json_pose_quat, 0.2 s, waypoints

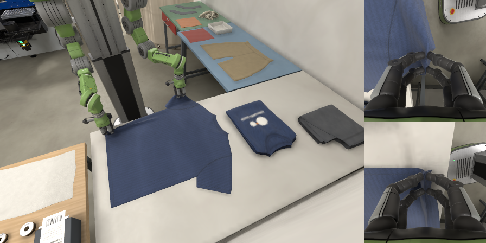R 434 -231 26, 0 0 -100, -98 20 0, 2, tips 18 -10 145, 18 8 144, -18 9 144, -18 -8 144. L 414 274 45, 0 0 -100, -98 19 0, 0, tips 19 9 144, 18 -7 144, -18 -8 144, -18 8 144. Base. Camera 1151 -164 817, -53 33 -78, 54 84 -1
{"right": {"position": [0.434, -0.231, 0.026], "rotation": [0.001, 0.634, -0.773, 0.000], "gripper": 0.002, "thumb": [0.018, -0.010, 0.145], "index": [0.018, 0.008, 0.144], "middle": [-0.018, 0.009, 0.144], "ring": [-0.018, -0.008, 0.144]}, "left": {"position": [0.414, 0.274, 0.045], "rotation": [0.002, -0.637, 0.770, -0.001], "gripper": 0.000, "thumb": [0.019, 0.009, 0.144], "index": [0.018, -0.007, 0.144], "middle": [-0.018, -0.008, 0.144], "ring": [-0.018, 0.008, 0.144]}, "base": [0.000, 0.000, 0.000]}

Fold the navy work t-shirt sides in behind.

{"right": {"position": [0.437, -0.232, 0.024], "rotation": [0.001, 0.635, -0.773, 0.000], "gripper": 0.000, "thumb": [0.018, 0.014, 0.131], "index": [0.018, -0.024, 0.123], "middle": [-0.018, -0.024, 0.123], "ring": [-0.018, 0.024, 0.123]}, "left": {"position": [0.417, 0.273, 0.045], "thumb": [0.019, -0.014, 0.131], "index": [0.018, 0.025, 0.123], "middle": [-0.018, 0.025, 0.122], "ring": [-0.018, -0.026, 0.122]}}
